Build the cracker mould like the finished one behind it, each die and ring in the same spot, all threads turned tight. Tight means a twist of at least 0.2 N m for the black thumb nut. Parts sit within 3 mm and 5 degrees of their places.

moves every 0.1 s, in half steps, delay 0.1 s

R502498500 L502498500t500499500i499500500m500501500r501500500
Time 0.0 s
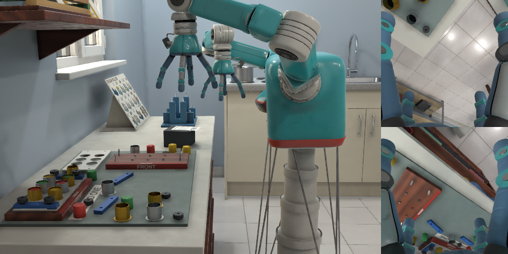C512 R529550636500600500485500401126t500427623i572500623m500572623r428500623e524506708 L498529530501600500515500599126t500573623i573500623m500427623r427500623e561499503

R503498506 L498502500500498500500t500491500i491500500m500509500r509500500
R504498517 L494508499500496500500t500488500i488500500m500512500r512500500
R504498529 L488516498500494500500t500489500i489500500m500511500r511500500
R507498539 L482522500500490500500t500492500i489500500m500511500r511500500
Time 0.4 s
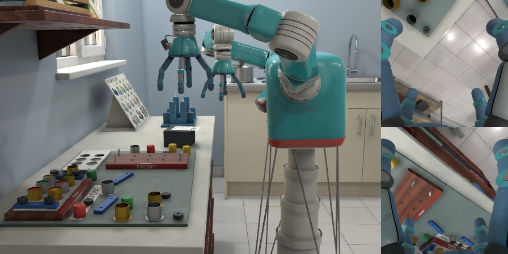C512 R529550639500600500485500401126t500427623i572500623m500572623r428500623e524506712 L497531529501600500513500599109t500561623i561500623m500439623r439500623e561499503

R510496548 L476530499500488500500t500494500i489500500m500511500r511500500
R511498556 L472536498500488502500t500495500i489500500m500511500r511500500
R510498562 L468542498500488502500t500495500i489500500m500511500r511500500
R510498564 L464546497500486500500t500494500i489500500m500511500r511500500
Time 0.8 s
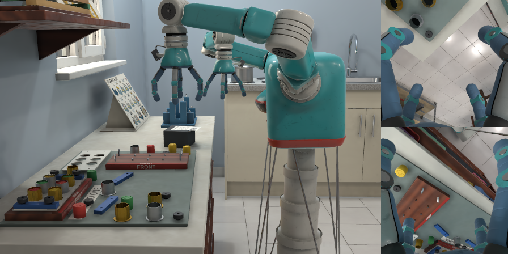C512 R532550653500600500485500401126t500427623i572500623m500572623r428500623e525508723 L490541529500600500502500600088t500554624i548500623m500452624r452500624e558498505

R512498562 L462548497500486500500t500492500i489500500m500511500r511500500e473500509
R512498562 L462548499500488500500t500491500i488500500m500512500r512500500
R512498562 L462550497500488500500t500491500i488500500m500512500r512500500
R510498562 L464548499500488502500t500492500i495500500m500505500r505500500
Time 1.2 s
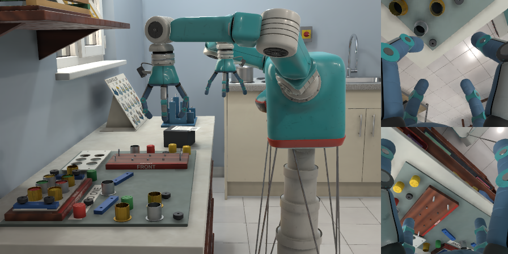C512 R534550665500600500485500401126t500427623i572500623m500572623r428500623e528509737 L482551528501600500494500600067t500544624i536500624m500464624r464500624e551497507

R510498562 L464548499500488502500t500489500i494500500m500506500r506500500
R512496562 L462548497502488502500t500488500e464512512
R512498564 L462550497500488500500t500495499i490500498m500510498r510500498e464512514
R512498562 L462550497500486500500t500486495i477500491m500523491r523500491e461510517
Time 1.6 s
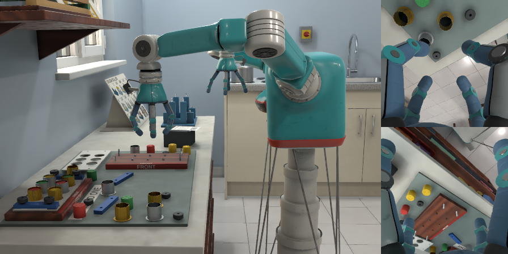C512 R536550680500600500485500401126t500427623i572500623m500572623r428500623e535511750 L473563528501600500484500599047t500532623i528500623m500472623r472500623e543499510

R512498562 L462548499500486502500t500495498i494500498m500506498r506500498e461506521
R510498562 L464548497500488502500t500499501i506500502m500494502r494500502
R510498564 L464548497500488502500
R512496564 L466550498500488500500
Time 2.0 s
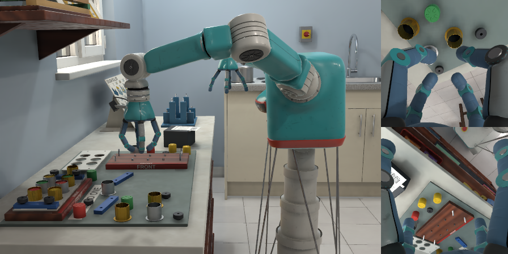C512 R538550692500600499485499401126t500427623i572500623m500572623r428500623e544513763 L465573528500600500475500597042t500529623i526500623m500474623r474500623e534501515

R512498562 L470548498500488500500
R512498560 L474546499500488500500
R511498558 L478540499500486502500
R509496554 L484536500500486502500
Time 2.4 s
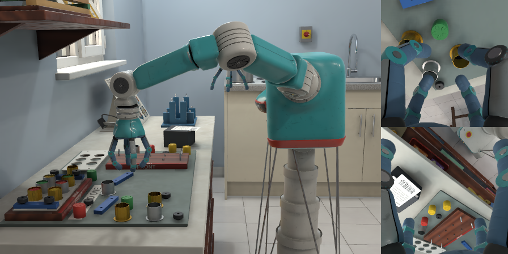C512 R540550705500600499485499401126t500427623i572500623m500572623r428500623e557514774 L459583527500600500466500594046t500530623i529500623m500471623r471500623e527505519

R510496546 L490530499500488502500
R509498537 L492526499500488500500
R507498527 L496520499500490500500
R503498521 L498514500500492500500
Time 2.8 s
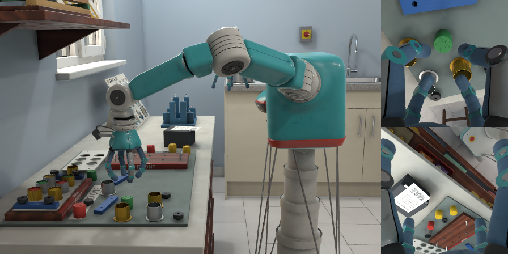C512 R541550714500600499486499401126t500427623i572500623m500572623r428500623e567514780 L457590527500600500458500591046t500530623i529500623m500471623r471500623e524509521

R502498512 L500506498
hold
L502498500
hold
hold
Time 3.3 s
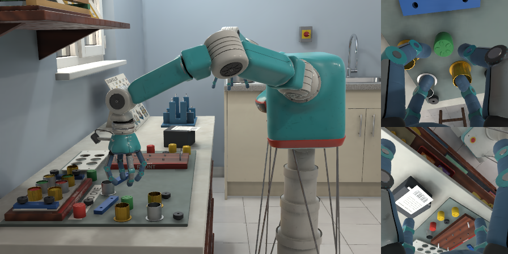C512 R541550715500600500485500401126t500427623i572500623m500572623r428500623e569514780 L457591527500600500456500590046t500530623i529500623m500471623r471500623e523509521

hold
R502496500
R504494501 L504494501
hold
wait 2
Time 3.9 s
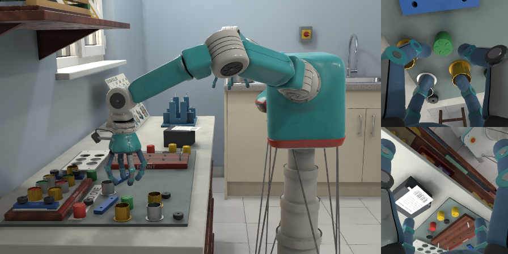C512 R542550715500600500485500401126t500427623i572500623m500572623r428500623e569514780 L457591527500600500456500590046t500530623i529500623m500471623r471500623e524509521

L500500498
L501514496
L499532496
L498544498
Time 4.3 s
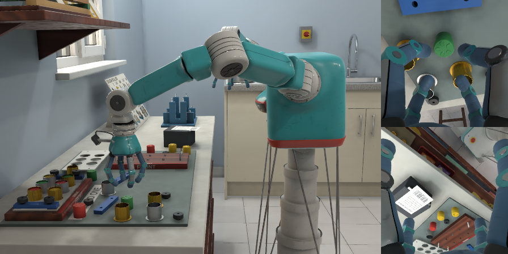C512 R542550715500600500485500401126t500427623i572500623m500572623r428500623e569514780 L457594526501600500456501590046t500530623i529500623m500471623r471500623e523511521

L500548500e489520507
L500544500e487520508
L500534498e491516507
L502526498
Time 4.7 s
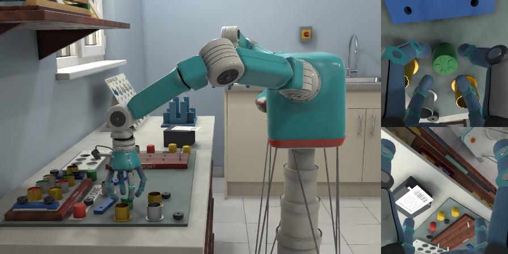C512 R542550715500600500485500401126t500427623i572500623m500572623r428500623e569514780 L457604526501600500456501590046t500530623i529500623m500471623r471500623e520515523

L502516500
hold
L502500500
hold
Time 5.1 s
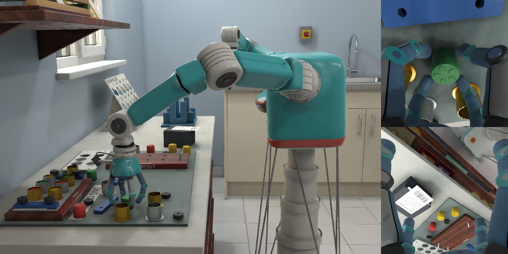C512 R541550715500600500485500401126t500427623i572500623m500572623r428500623e569514780 L457607526500600500456501590046t500530623i529500623m500471623r471500623e519516523

hold
Lt500495500i495500500m500505500r505500500
Li494500500m500506500r506500500
Lt500495500
Lt500495500i494500500m500506500r506500500
Lt500495500i495500500m500505500r505500500
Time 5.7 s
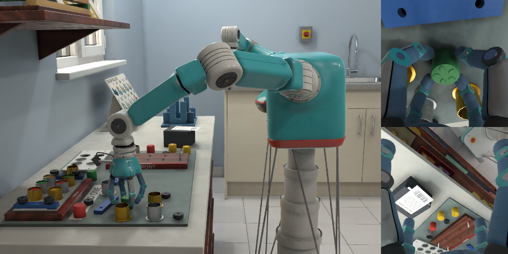C512 R541550715500600500485500401126t500427623i572500623m500572623r428500623e569514780 L457607526500600500456501590035t500525623i524500623m500476623r476500623e519517523

Lt500496499i493500498m500507498r507500498
Lt500491496i486500494m500513494r514500494
Lt500487494i481500491m500519491r519500491
Lt500489495i483500492m500516492r516500492
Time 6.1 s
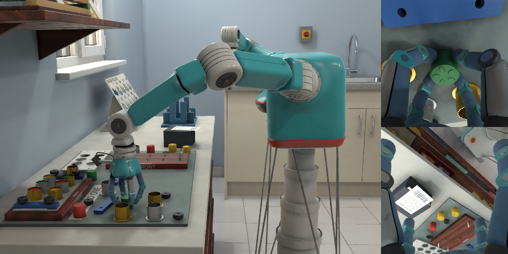C512 R541550715500600500485500401126t500427623i572500623m500572623r428500623e569514780 L457607526500600500456501590027t500520623i520500623m500480623r480500623e519517523

L500492500t500489495r517500492
L500486500
L502472500r516500492
L504456502
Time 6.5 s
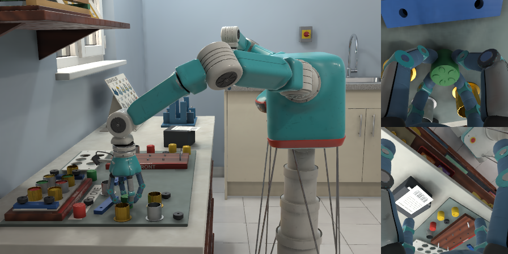C512 R541550715500600500485500401126t500427623i572500623m500572623r428500623e569514780 L457605526500600500456501590026t500520623i520500623m500480622r480500623e520515523

L505432523
L510418550
R502498500 L515440585500498500500
L520472611500494500500e493466523
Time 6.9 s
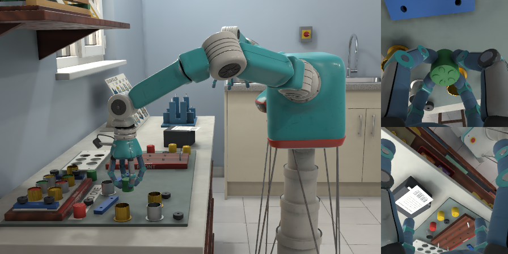C512 R542550715500600500485500401126t500427623i572500623m500572623r428500623e569514780 L458591534500600500456500590026t500520623i520500623m500480622r480500623e523507523

L522492624500492500500e481470536
L522496626500490500500e476474543
L524498626502488500500e471480551
Re502494498 L524498626502488500500
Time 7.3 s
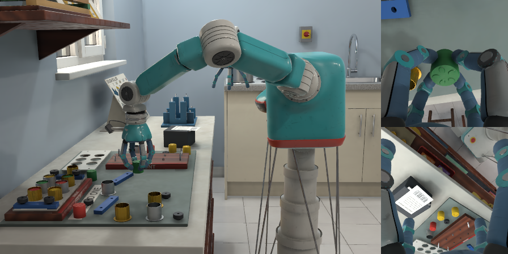C512 R541550715500600500485500401126t500427623i572500623m500572623r428500623e569514780 L463590561500600500450500587026t500520623i520500623m500480622r480500623e518501532

L524498626500488500500
L522496626500488500500
L522498626502488500500
L522496626502488500500
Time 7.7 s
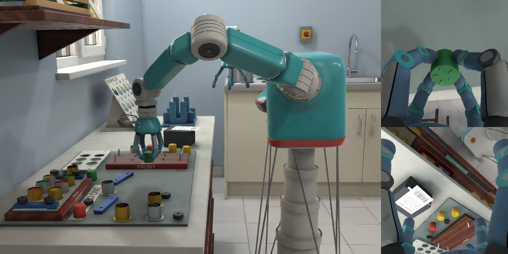C512 R541550715500600500485500401126t500427623i572500623m500572623r428500623e569513780 L468590591500600500442500581026t500520623i520500623m500480622r480500623e511498547

L524496626500488498500
L523498622500488500500e480496596
L519500607500488500500
L517500591500488500500
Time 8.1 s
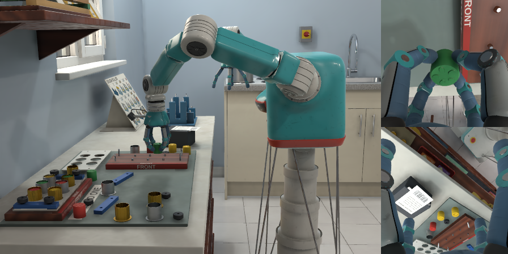C512 R541550715500600500485500401126t500427623i572500623m500572623r428500623e569514780 L472590617500600499435500576026t500520623i520500623m500480622r480500623e507498566

L514504566502490500500
L509506541
L506504519
hold
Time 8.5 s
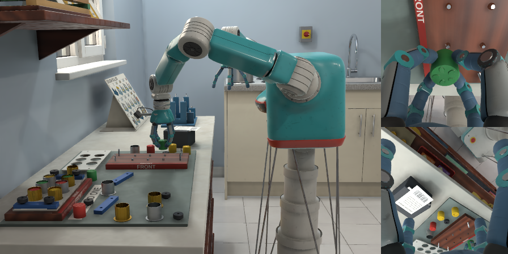C512 R541550715500600500485500401126t500427623i572500623m500572623r428500623e569513780 L474591627500600500432500573026t500520623i520500623m500480622r480500623e506499575

L502498500500500500500
hold
L500500498
L498516498i483501492r516501492
L498532498
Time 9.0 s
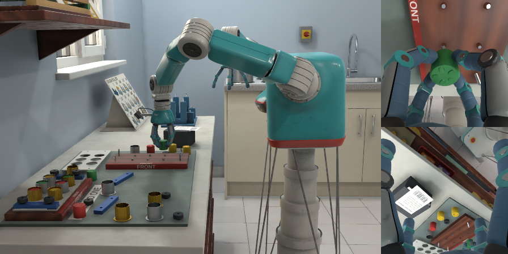C512 R542550715500600500485500401126t500427623i572500623m500572623r428500623e569513780 L474593627500600500431500573026t500520623i520500623m500480622r480500623e505500575

L500538498
L500534498
L502526500
L502518500
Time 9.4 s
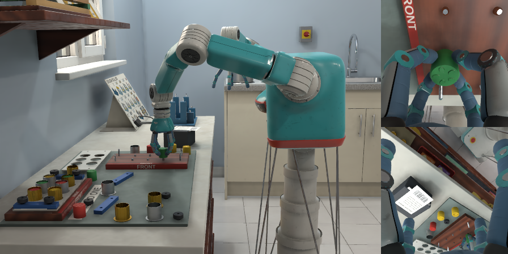C512 R541550715500600500485500401126t500427623i572500623m500572623r428500623e569513780 L474601627500600500432500573026t500520623i520500623m500480622r480500623e504505576

hold
L500500500
Lt500488495i482501491m500516493r517501492
Lt500488494i482501491m500517492r518501491
L500498500
hold
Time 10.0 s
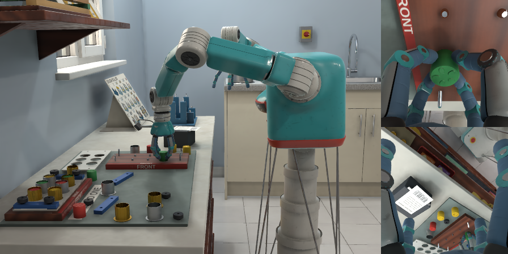C512 R542550715500600500485500401126t500427623i572500623m500572623r428500623e569513780 L474602627500600500432500573026t500520622i520500623m500480622r480500623e503506577

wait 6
Lt500489495i483501492m500516493r517501492
Lt500494498i491501497m500508497r508501497
Lt500501500i500500501m500500501r500500501
Lt500502500i502500500m500498500r498500500
Lt500503500i503500500m500497500r497500500
Lt500503499i503500499m500496499r497500499
Lt500508500i509500500m500491500r491500500
Lt500508500i509500500m500491500r491500500
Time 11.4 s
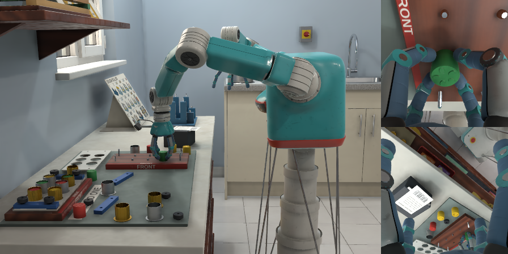C512 R541550715500600500485500401126t500427623i572500623m500572623r428500623e569513780 L473602627500600500432500573034t500524622i523500623m500477623r477500623e503506577

hold
L502496500
Li502500500
L502482496m500499500
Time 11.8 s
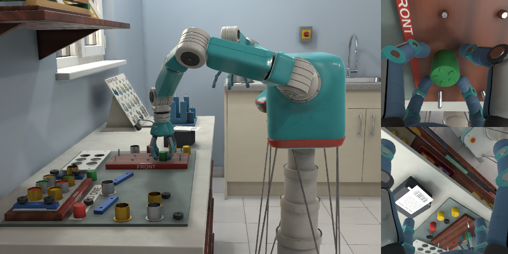C512 R541550715500600500485500401126t500427623i572500623m500572623r428500623e569513780 L474602627500600500432500573049t500531623i532500623m500469623r468500623e503506577

L501458490
L503446462
L504448424
L504464392
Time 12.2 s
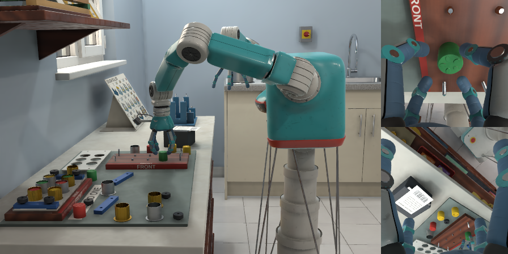C512 R541550715500600499485500401126t500427623i572500623m500572623r428500623e569513780 L474594622500600500431500573050t500531623i532500623m500468623r468500623e506499568

L502484373
L505496368e533486401
L505498368e537500398
L505496368e542514392
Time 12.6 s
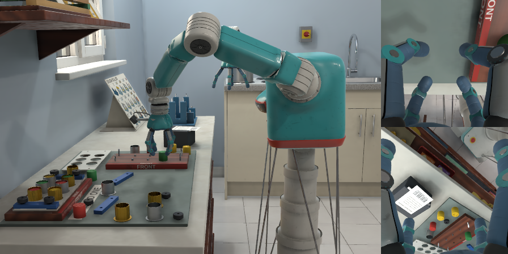C512 R541550715500600499485500401126t500427623i572500623m500572623r428500623e569514780 L474591591500600500432500573050t500531623i532500623m500468623r468500623e513496545

L503498365e550518395
L503498369e555526402
L505498370
L503496367
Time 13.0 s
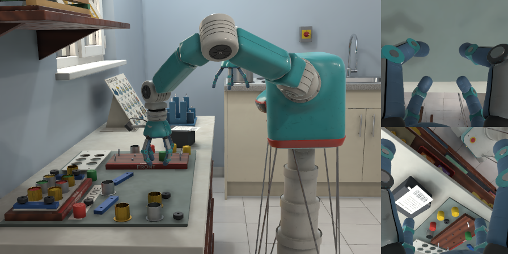C512 R541550715500600499485500401126t500427623i572500623m500572623r428500623e569514780 L475591566500600501432500573050t500531623i532500623m500468623r468500623e524501524

L503496367
L503500379
L503502396
L502508420
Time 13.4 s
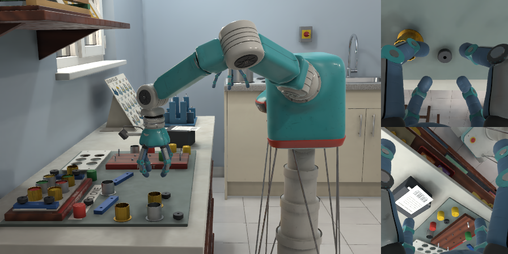C512 R542550715500600500485500401126t500427623i572500623m500572623r428500623e569514780 L475591539500600501432500573050t500531623i532500623m500468623r468500623e535505513

L503512448
L501512474
L501504490
hold
